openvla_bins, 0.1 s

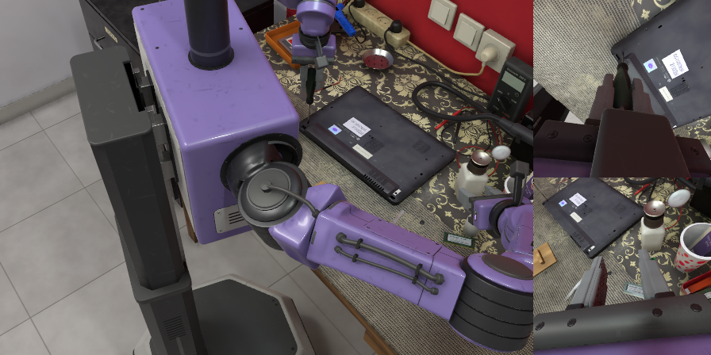R 410 35 1150, -8 -27 96, 99 -9 6, 42. L 104 -225 1384, 0 63 78, 100 4 -4, 23. Base. Camera 1096, -1 -63 -78

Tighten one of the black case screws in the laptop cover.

128 128 128 128 128 128 113 128 128 128 129 157 164 0 128 128 128
